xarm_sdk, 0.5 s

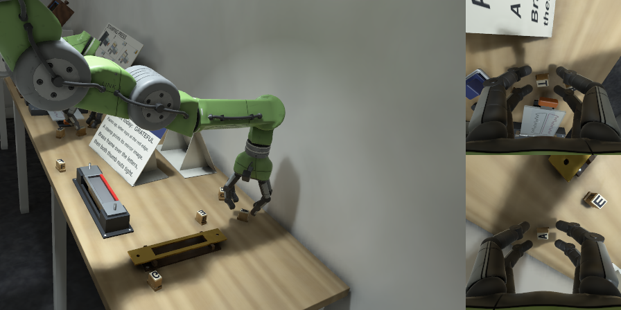R 615 -276 60, 0 0 -100, -50 86 0, 40, tips 18 -28 146, 18 28 147, -18 28 147, -18 -28 147. L 488 352 50, -1 0 -100, -100 0 1, 38, tips 18 27 146, 18 -27 147, -18 -26 147, -18 27 147. Base. Camera -80 -794 600, 69 59 -43, 70 -69 18
right.set_servo_cartesian([615.2, -276.0, 59.8, -180.0, 0.1, -149.9])
right.set_gripper_position(270)
right.move_thumb(18.4, -28.1, 146.4)
right.move_index(18.4, 27.9, 146.8)
right.move_middle(-18.4, 27.9, 146.8)
right.move_ring(-18.4, -27.5, 146.9)
left.set_servo_cartesian([487.9, 352.4, 50.4, 179.6, -0.1, -89.9])
left.set_gripper_position(254)
left.move_thumb(18.4, 27.2, 146.3)
left.move_index(18.4, -26.5, 146.7)
left.move_middle(-18.4, -26.5, 146.7)
left.move_ring(-18.4, 26.8, 146.7)
base.move(0.0, 0.0, 0.0)

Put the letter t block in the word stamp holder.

right.set_servo_cartesian([615.1, -276.0, 59.8, -180.0, 0.1, -149.9])
right.set_gripper_position(269)
right.move_thumb(18.4, -27.9, 146.4)
right.move_index(18.4, 28.0, 147.0)
right.move_middle(-18.4, 28.0, 147.0)
right.move_ring(-18.4, -27.8, 147.0)
left.set_servo_cartesian([489.0, 350.9, 24.6, 180.1, -0.3, -89.8])
left.set_gripper_position(220)
left.move_thumb(18.4, 24.9, 146.9)
left.move_index(18.4, -24.9, 146.7)
left.move_middle(-18.4, -24.8, 146.7)
left.move_ring(-18.4, 25.2, 146.6)
base.move(0.1, 0.1, 0.0)
